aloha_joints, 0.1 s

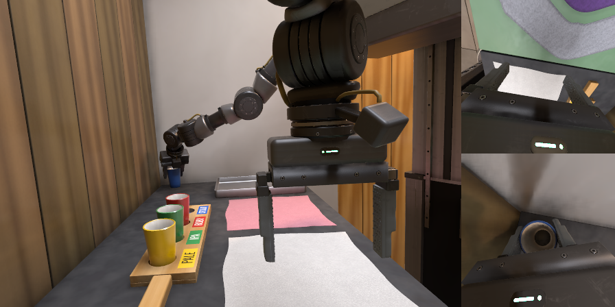R joints 28 28 14 38 27 -54 41, 472 -756 53, 1 -59 -81, -100 0 -1, 57. L joints 73 24 -103 90 -70 -15 40, 493 182 124, 0 0 -100, 90 -44 0, 110. Torso joints 931. Base. Camera 691 404 266, -39 -91 -12, -92 40 -7
[1.282, 0.417, -1.794, 1.579, -1.229, -0.268, 0.691, 1.00, 0.489, 0.496, 0.251, 0.662, 0.463, -0.948, 0.714, 0.52, 0.931, 0.000, 0.000, 0.000]

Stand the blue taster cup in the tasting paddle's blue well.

[1.282, 0.416, -1.794, 1.578, -1.229, -0.268, 0.691, 1.00, 0.491, 0.496, 0.251, 0.658, 0.462, -0.946, 0.715, 0.45, 0.931, 0.000, 0.000, 0.001]
